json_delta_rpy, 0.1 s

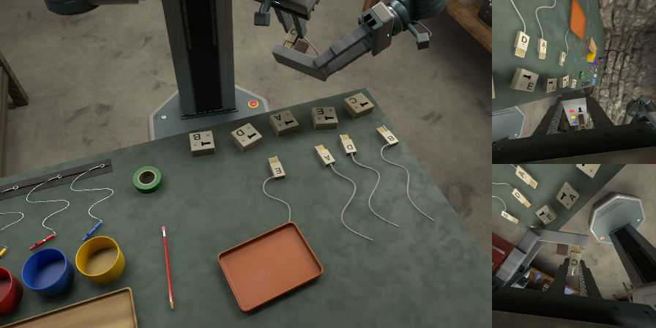R 438 185 202, -36 35 -87, -70 -71 0, 24. L 531 224 160, 19 -88 -44, 36 -35 87, 54. Camera 1198 -74 770, -58 11 -81, 19 98 -1

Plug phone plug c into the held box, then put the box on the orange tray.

{"right": {"position": {"x": 0.4, "y": -1.0, "z": -1.1}, "grip": 0.00}, "left": {"grip": 0.35}}
